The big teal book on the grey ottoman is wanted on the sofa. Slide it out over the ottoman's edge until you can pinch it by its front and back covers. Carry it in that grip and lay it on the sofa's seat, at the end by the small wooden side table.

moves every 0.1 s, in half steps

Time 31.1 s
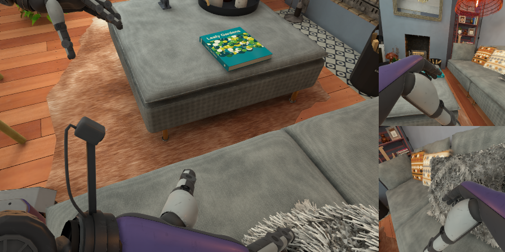C549 R522614299541562567582507443168t526481716i537682718m507683719r478685712l451681680e391566171 L416625460558565451420535452168t526518716i537318718m507317719r478316713l451319680e244529470

R497498499 L498498501
L497498499t512493502i500494498m500498500
Rr499502500 Lt564454501i503474488m500484498r499493498l500499499
Rr499501500l499507495 Lt599402476i506451471m500460492r498479493l495492495
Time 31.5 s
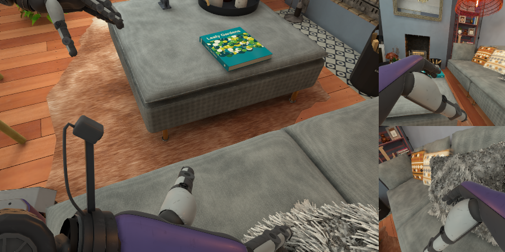C549 R521614299541562567582508443168t526482716i537682718m507683719r478687712l451683679e391566171 L416625460558565451420534451159t576489719i539302712m507304718r477311711l451321681e244529471

Rr499500500 Lt581362440i509443458m501441479r494449475l489482487
R504498490l499506496 Lt510358420i506461468m501440465r493451471l482469474
Rl499508495 Lt466402440m501469478r494463471l485472474
Rr500501500 Lt467456473i501492491m500483483r497481481l490482481
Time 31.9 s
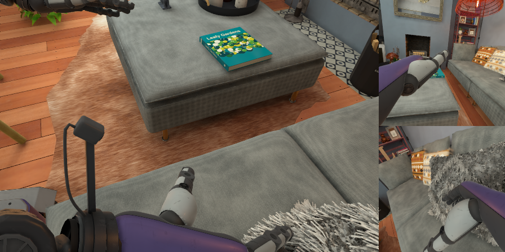C549 R521614299541562567582508443168t526481716i537682718m507683719r478685713l451682680e391566171 L416625460558565451420534451050t608324633i545257679m508239686r470252677l433289655e244529470

Lt482487494i501497497m500492492
Rr500500499 L499498498t493496499i501498497l498496495
R501496493r499500500 L507498501503500501500m500498498l499499498
R502494495l499506496 L517498504506498500500i500499498l500499498
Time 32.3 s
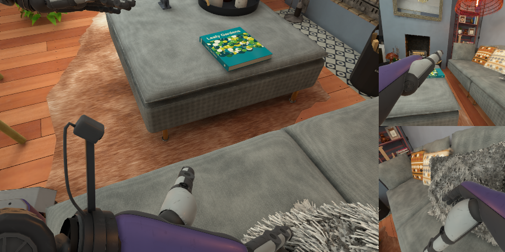C549 R521614299541562567581508442168t526481716i537682718m507683719r478685712l451682679e391566171 L417625460558566452420535452046t598318630i546259682m508232679r469247670l430285649e244529470

R501492497 L534498510513498499500t497499500l500501500
R498488501r500499500l500506496 L552500515520496501500t501500500i501489487
R497484503l500507496 L572504522524496501500t501500500i501489487
R496482506 L587506527529496501500
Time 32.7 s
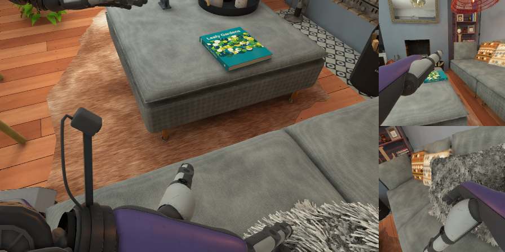C549 R521612300542562567581508442168t526481716i537682718m507683719r477684713l450685678e391566172 L431627465558572462420541456049t598318630i546255677m508232678r469247670l430285649e251536469

R495484509 L595506532529498501500t499500500
R496488510l500501499 L594506533527498502500t502501500
R496490510l500496503 L587506533524498501500t499500500
R495492509l500495504 L581506529522500500500t499500500
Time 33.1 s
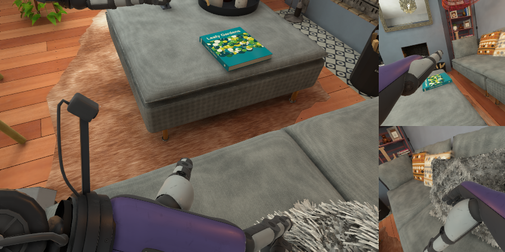C549 R520610302542562566581507442168t526481716i537682718m507683719r478684713l450685678e391566173 L451630472556579473418546465049t597318630i546254676m508232678r469247670l430285649e269541472

Rl501495503 L576506527517500499500
R497496503 L573504526515500500500
L573504524513498501500
L575500523513496501500
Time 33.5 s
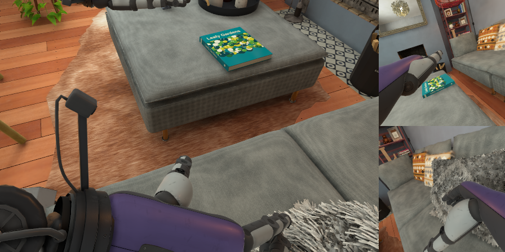C549 R520609303542563566581507442168t526481716i537682718m507683719r478684713l452677682e391566174 L468633478553582479417547471049t597318630i546254676m508232678r469247670l430285649e288540476

Rl499504498 L576502521514496503500
L578500522513494505500
L583498522513490505500
L585494523513486505500
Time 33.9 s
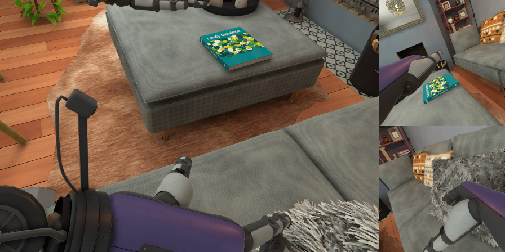C549 R520609303542562566581507442168t526481716i537682718m507683719r478684713l451681680e391566174 L486634483549586487415544472049t597318630i546254676m508232678r469247670l430285649e306538477

L598494522516482508500e610538452
L614490524518478512500e627550430
L616490519518474516500
L612484519518472516500
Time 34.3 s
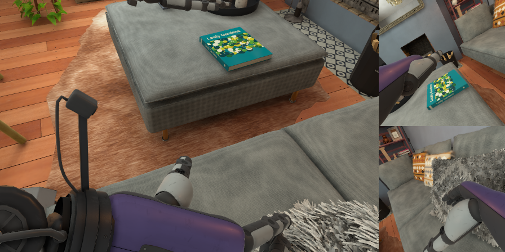C549 R520610303542562566581507442168t526481716i537682718m507683719r478684713l451681680e391566174 L509635490538593501414536463049t597318630i546254676m508231678r469247670l430285649e331541469

L598484516517472515500
L581484512517476510500
L560488508516480506500
L540490507512484502500
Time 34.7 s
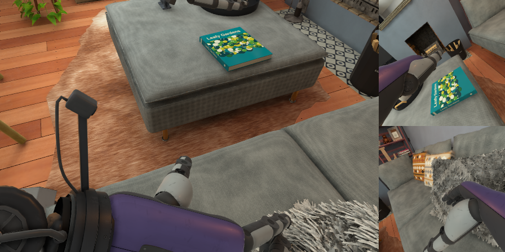C549 R520610303542562566581507442168t526481716i537682718m507683719r478684713l451681680e391566174 L524633493526596512417528452049t597318630i546254676m508231678r469247670l430285649e355542454

L521492504508490499500
L507496501
hold
hold
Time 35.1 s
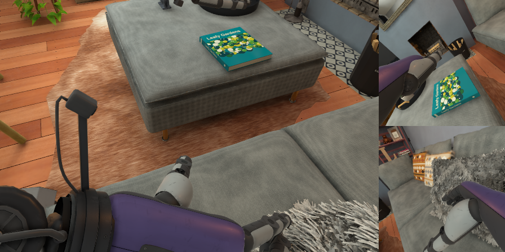C549 R520610303542562566581507442168t526481716i537682718m507683719r478684713l451681680e391566174 L527632494526595515418530450049t597318630i546254676m508231678r469247670l430285649e360543450

hold
hold
L496498500
R496496500 L494498500
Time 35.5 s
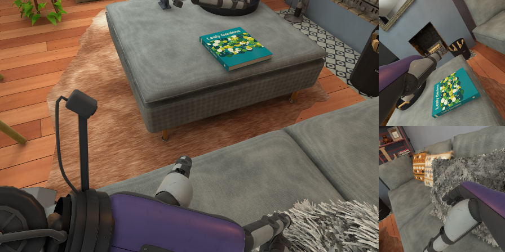C549 R520610303542562566581507442168t526481716i537682718m507683719r478684713l451681680e391566174 L526632494526595516419531451049t597318630i546254676m508231678r469247670l430285649e359543450

hold
hold
hold
R498496501 L496498500
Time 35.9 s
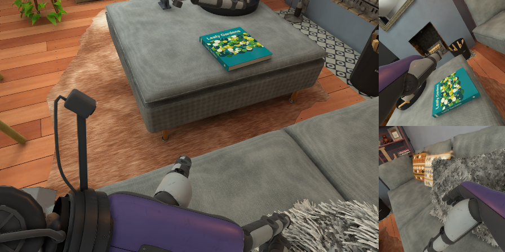C549 R520609303542562566581507442168t526481716i537682718m507683719r478684713l451681680e391566173 L526632494526595516419531451049t597318630i546254676m508231678r469247670l430285649e359544450

L496500500
Re514500507 L496506500e529508475
Re516506506 L497512499e529520471
R500498500e514512507 L497520497e528528469
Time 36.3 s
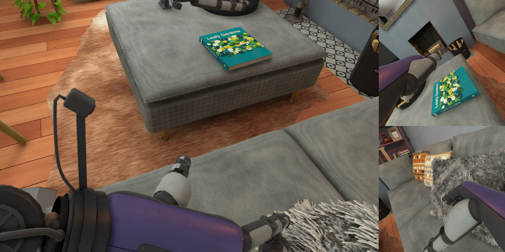C549 R520610303542563566581507442168t526481716i537682718m507683719r478684713l451681680e392567173 L526635494526595515418530451049t597318630i546254676m508231678r469247670l430285649e359546449

Re514516507 L497520499e528530469
Re518518506 L497522499e527534471
R497496499e517522504 L496526500e528538473
R498496501e517526504 L497532499e526542474
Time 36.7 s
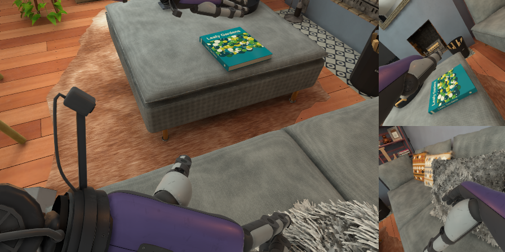C549 R520609303542563566581507442168t526481716i537682718m507683719r478684713l451681680e394572172 L526641494526595516418530451049t597318630i546254676m508231678r469247670l430285649e358555447

Re519530505 L498534501e527544476
Re519532505 L497538499e527548476
Re519532505 L497540499e526550474
Re519532505 L497540499e527548476
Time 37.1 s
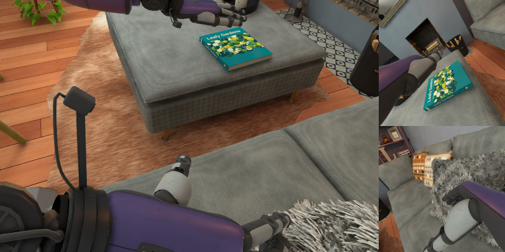C549 R520609303542563566581507442168t526481716i537682718m507683719r478684713l451681680e397579172 L526650494526595515418530451049t597318630i546254676m508231678r469247670l430285649e358566445

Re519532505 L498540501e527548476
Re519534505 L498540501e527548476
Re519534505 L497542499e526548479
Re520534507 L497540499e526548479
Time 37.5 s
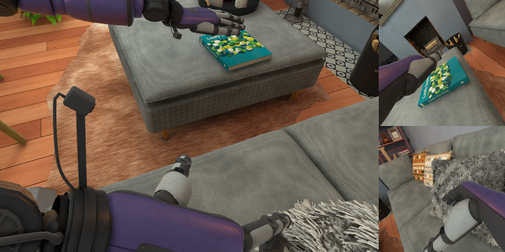C549 R520609302542563566581507442168t526481716i537682718m507683719r478684713l451681680e400586171 L526660494526595515418530451049t597318630i546254676m508231678r469247670l430285649e358578444

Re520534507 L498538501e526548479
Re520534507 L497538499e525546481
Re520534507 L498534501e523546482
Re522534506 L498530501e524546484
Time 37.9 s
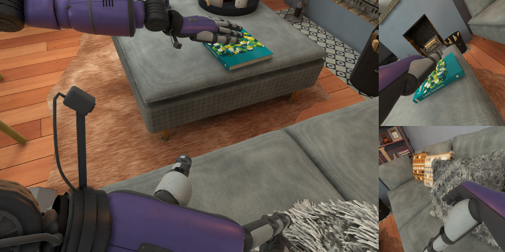C549 R520609302542563566581507442168t526481716i537682718m507683719r478684713l451681680e404594172 L526669494526595516419530451049t597318630i546254676m508231678r469247670l430285649e358589442

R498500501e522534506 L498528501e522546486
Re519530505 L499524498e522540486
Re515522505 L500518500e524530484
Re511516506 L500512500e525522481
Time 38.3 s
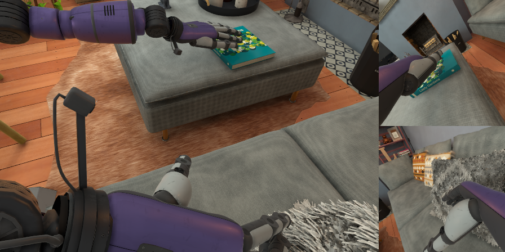C549 R520609303542562566581507442168t526481716i537682718m507683719r478684713l451681680e407601172 L526674494526595516419531451049t597318630i546254676m508231678r469247670l430285649e358599442

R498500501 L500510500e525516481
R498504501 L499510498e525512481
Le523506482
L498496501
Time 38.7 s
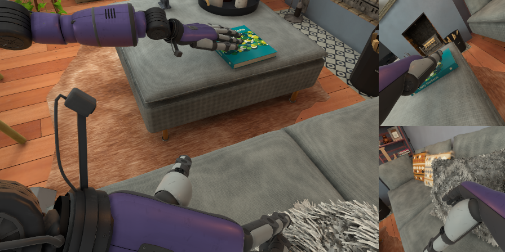C549 R520609303542562566581507442168t526481716i537682718m507683719r478684713l451681680e409603173 L526675494526595516419531451049t597318630i546254676m508231678r469247670l430285649e359603440

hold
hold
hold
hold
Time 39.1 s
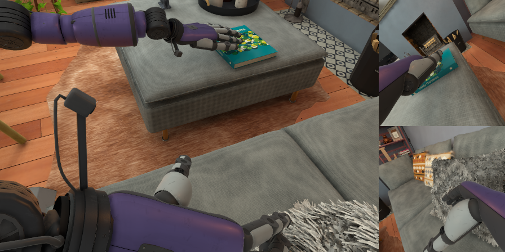C549 R520609303542562566581507442168t526481716i537682718m507683719r478684713l451681680e409603172 L526675494526595516419531451049t597318630i546254676m508231678r469247670l430285649e359603440

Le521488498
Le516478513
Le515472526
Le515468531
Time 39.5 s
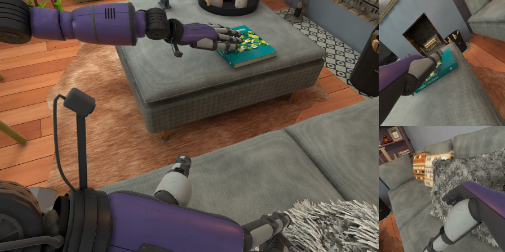C549 R520609303542562566582507442168t526481716i537682718m507683719r478684713l451681680e408603172 L526675494526595517419531450049t597318630i546254676m508231678r469247670l430285649e358601443

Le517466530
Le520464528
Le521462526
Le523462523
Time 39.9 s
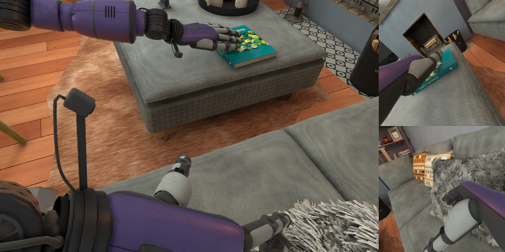C549 R520609303542562566582507442168t526481716i537682718m507683719r478684713l451681680e408603172 L526675494526595517419531450049t597318630i546254676m508231678r469247670l430285649e357595451

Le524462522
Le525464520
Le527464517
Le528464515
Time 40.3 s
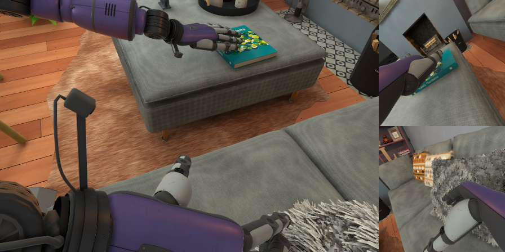C549 R520609303542562566581507442168t526481716i537682718m507683719r478684713l451681680e408603172 L526676494526595517419531450049t597318630i546254676m508231678r469247670l430285649e358587458

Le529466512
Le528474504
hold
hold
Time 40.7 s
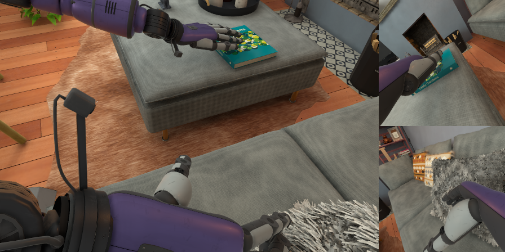C549 R520609303542562566581507442168t526481716i537682718m507683719r478684713l451681680e408603172 L526675494527595516419531451049t597318630i546254676m508231678r469247670l430285649e359582462

hold
L505500502500498500500
L513502505500496500500
L525510507500492500500
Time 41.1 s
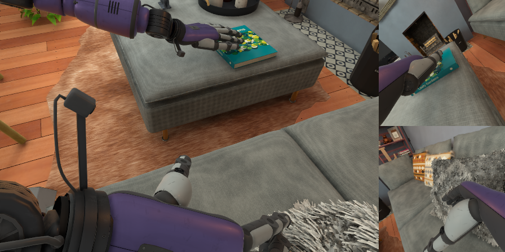C549 R520609303542562566581507442168t526481716i537682718m507683719r478684713l451681680e408603172 L528676495526595516420530449049t597318630i546254676m508231678r469247670l430285649e361582461

L529518507502490499500
L519530503
L506534500
L498534501503498497500
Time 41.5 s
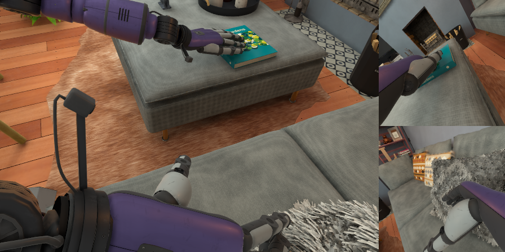C549 R520609303542562566581507442168t526481716i537682718m507683719r478684713l451681680e408603172 L532683496525595517421530446049t597318630i546253675m508231678r469247670l430285649e369583453

L497530499i501495493
L492532497i501495493
L487532495i501496493
L472524490i501497495
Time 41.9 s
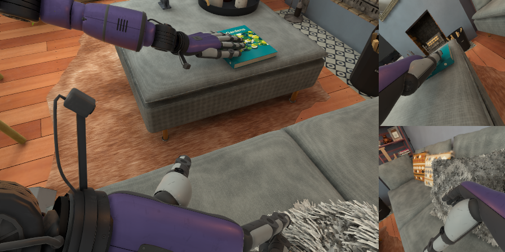C549 R520609303542562566582507442168t526481716i537682718m507683719r478684713l451681680e408603172 L532686496528594519423534447053t597318630i547248669m508229675r469246669l430285649e369587450

L454516482i501499496m499502503r500500501e491504504
L437514474i500505503m499504504r500501502e468508517
L430514473i500502499m499505506r500502503e458512519
L429514471i500501499m499505506e456512520
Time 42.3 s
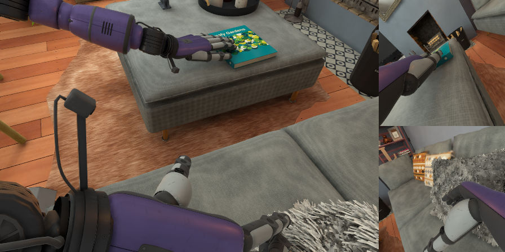C549 R520609303542562566582507443168t526481716i537682718m507683719r478684713l451681680e408603172 L520687491528594520423535447053t597318630i547249667m508229675r469245669l430285649e356590457

L429514471i500500498m499505506r500502502e460508519
L428512472i499501501m499506507e462504518
L428512472i499503505e463502515
L428512472m499507508r499503503e463500515
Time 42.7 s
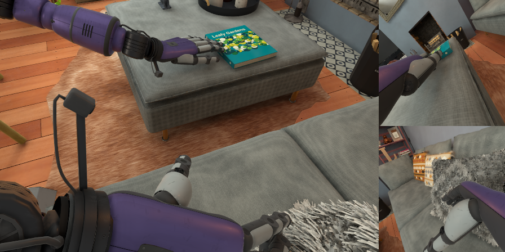C549 R520609303542562566582507443168t526481716i537682718m507683719r478684713l451681680e408603172 L505687486528594520423535447052t597318630i547250669m508229675r469247671l430285649e342591463

L429512469i500503504r500501501e465500515
L428510472i500499501m498508509r500499499e467498514
L432504472m500499499e469496513
L433500474i500498499m501496496e469494513
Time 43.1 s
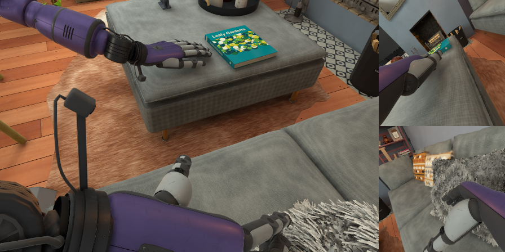C549 R520609303542562566582507443168t526481716i537682718m507683719r478684713l451681680e408603172 L491688479528594519423534446050t597318630i547250671m507235682r469247671l430285649e329591468

L433504474m501496496e470494512
L435504473i500499499e470494512
L433502474m500499499e470494510
L432502472e472494510
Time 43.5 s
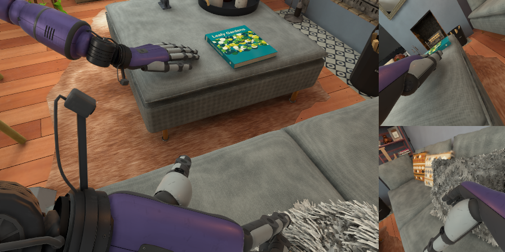C549 R520609303542562566582507443168t526481716i537682718m507683719r478684713l451681680e408603172 L476688474527594519423533446052t597318630i547249669m508231679r469247671l430285649e318589472

L433502474e472492510
L433504474e473492509
L433502474e473492509
L432502472e474492506
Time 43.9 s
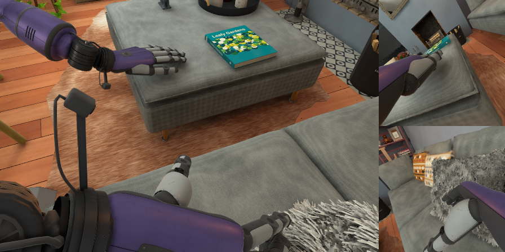C549 R520609303542562566582507442168t526481716i537682718m507683719r478684713l451681680e408603172 L462688468527594518423533446052t597318630i547249669m508231678r469246671l430285649e307586475

L433502474e474492506
L433500474e476490505
L433502474e476490505
L433502474e476492505
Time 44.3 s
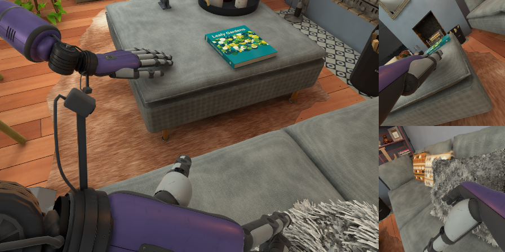C549 R520609303542562566582507443168t526481716i537682718m507683719r478684713l451681680e408602172 L448688462527594518423533446052t597318630i547249669m508231678r469246671l430285649e298582478

L433502474e479492507
L433502474e478490505
L435498475e480490504
L437500474e484492502
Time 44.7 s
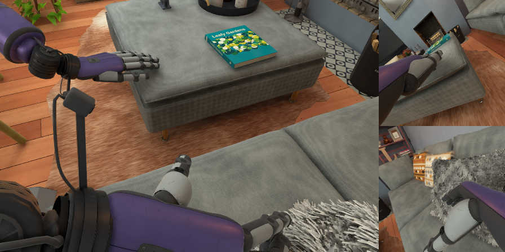C549 R520609303542562566582507442168t526481716i537682718m507683719r478684713l451681680e408603172 L434688456527594518423533446052t597318630i547249669m508231678r469246671l430285649e290578480

L443504478e487494501
L457502485e493498499
L471498488e500502500
L486490493
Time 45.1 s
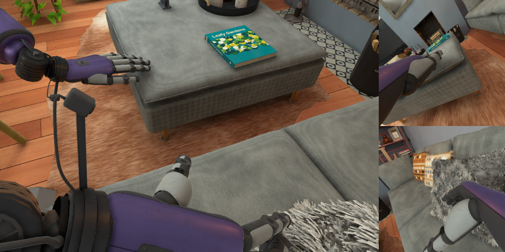C549 R520609303542563566581507442168t526481716i537682718m507683719r478684713l451681680e408603172 L426688453526595518422532446052t597318630i547249669m508231678r469247671l430285649e286575481

L495478498
L501460502
L496450500
L487438495
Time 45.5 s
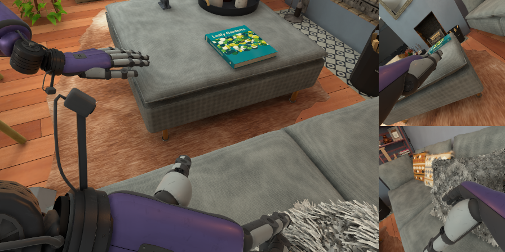C549 R520609303542562566581507442168t526481716i537682718m507683719r478684713l451681680e409603172 L425680452526595518422531446052t597318630i547249669m508231678r469247671l430285649e286571484

L477426492e507456523
L469420487e506446526
L462420486e506442526
L462426486
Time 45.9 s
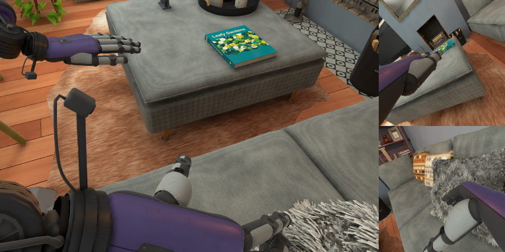C549 R520609303542562566582507443168t526481716i537682718m507683719r478684713l451681680e408603172 L418662450527595518422532446052t597318630i547249669m508231678r469246671l430285649e285556491

L468436490
L477456492
L486474497
L491488499
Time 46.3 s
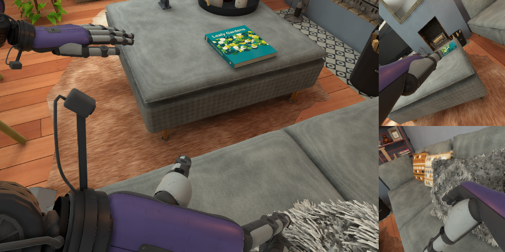C549 R520609303542562566581507442168t526481716i537682718m507683719r478684713l451681680e408603172 L414654448526595518422532446052t597318630i547249669m508231678r469246671l430285649e286546494

hold
hold
hold
hold
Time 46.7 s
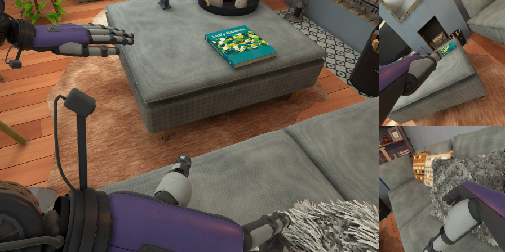C549 R520609303542562566581507442168t526481716i537682718m507683719r478684713l451681680e409603172 L414654448525595518422531446052t597318630i547249669m508231678r469246671l430285649e286545494

hold
hold
L500498500
hold
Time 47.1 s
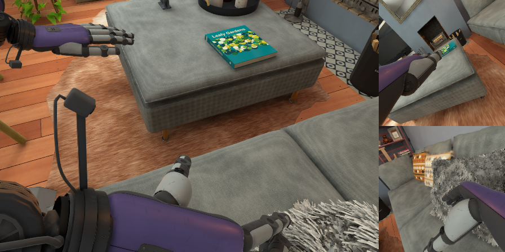C549 R520609303542562566581507442168t526481716i537682718m507683719r478684713l451681680e409603172 L414654448525595518422531446052t597318630i547249669m508231678r469246671l430285649e286545494

hold
hold
L507498506
L520502511
